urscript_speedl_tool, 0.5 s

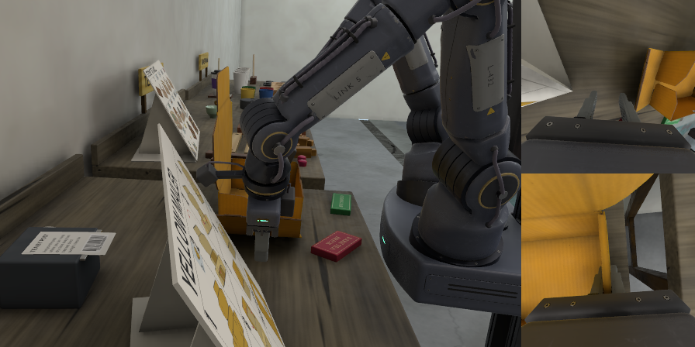R 18 370 1138, -37 93 2, 3 0 100, 9. L 18 339 719, 1 93 38, 4 -37 93, 40. Base. Camera 394, 1 29 96, 100 -5 0

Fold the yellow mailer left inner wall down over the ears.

speedl(in_tool([-0.001, 0.001, 0.002, 0.00, 0.00, 0.00]), a=5) # right
rq_move(245) # right
speedl(in_tool([-0.004, 0.097, -0.006, -0.14, -0.01, -0.02]), a=5) # left
rq_move(83) # left
set_base([0.000, 0.000, 0.000])
